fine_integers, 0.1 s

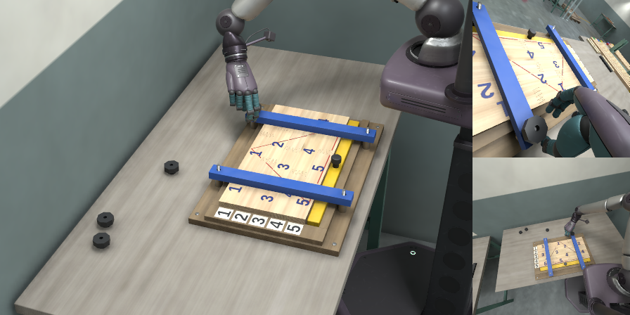R 479 215 75, 1 0 -100, -70 71 0, 37, tips 11 24 123, 24 77 125, 7 77 125, -10 40 66, -22 39 60. Base. Camera -345 1691 1148, 41 -70 -59, -87 -49 -2
47927,21477,7466,-11911,29005,-38,3741,1140,2438,12324,2407,7679,12516,651,7681,12502,-987,3998,6614,-2151,3866,5952,0,0,0

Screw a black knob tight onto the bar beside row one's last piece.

47765,18956,7751,-13131,28526,-45,4647,1213,1489,12428,2371,7672,12593,649,7641,12510,-992,3993,6606,-2127,3861,5955,7,-4,-5
